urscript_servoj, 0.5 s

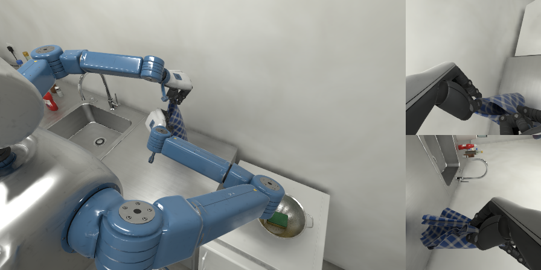R joints 57 31 -83 125 1 -64 12, 666 65 349, 78 -9 -62, 24 96 16, 0, tips 22 52 177, 34 71 178, 10 73 179, -14 59 80, -31 60 72. L joints 87 34 -85 112 49 -79 39, 751 54 461, 22 30 -93, -82 57 0, 0, tips 25 -47 175, 34 -65 176, 5 -62 175, -14 -61 80, -31 -60 72. Torso joints 641. Camera -10 -437 1149, 63 29 -72, 45 -89 3
servoj([0.9978, 0.5496, -1.4570, 2.1889, 0.0114, -1.1101, 0.2106]) # right
rq_move(255) # right
set_thumb([0.022, 0.052, 0.177]) # right
set_index([0.034, 0.071, 0.178]) # right
set_middle([0.010, 0.073, 0.179]) # right
set_ring([-0.014, 0.059, 0.080]) # right
set_little([-0.031, 0.060, 0.072]) # right
servoj([1.5210, 0.5851, -1.4893, 1.9593, 0.8483, -1.3863, 0.6779]) # left
rq_move(255) # left
set_thumb([0.025, -0.047, 0.175]) # left
set_index([0.034, -0.065, 0.176]) # left
set_middle([0.005, -0.062, 0.175]) # left
set_ring([-0.014, -0.061, 0.080]) # left
set_little([-0.031, -0.060, 0.072]) # left
set_torso([0.641])

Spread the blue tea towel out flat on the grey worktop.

servoj([1.0390, 0.5626, -1.4444, 2.2051, 0.1466, -1.1019, 0.1890]) # right
set_thumb([0.025, 0.089, 0.162]) # right
set_index([0.029, 0.053, 0.171]) # right
set_middle([0.007, 0.055, 0.169]) # right
set_ring([-0.014, 0.061, 0.079]) # right
set_little([-0.030, 0.059, 0.073]) # right
servoj([1.5154, 0.6088, -1.4720, 1.9461, 0.9174, -1.3133, 0.5718]) # left
set_thumb([0.025, -0.075, 0.165]) # left
set_index([0.028, -0.054, 0.171]) # left
set_middle([0.007, -0.054, 0.169]) # left
set_ring([-0.014, -0.062, 0.079]) # left
set_little([-0.030, -0.059, 0.073]) # left
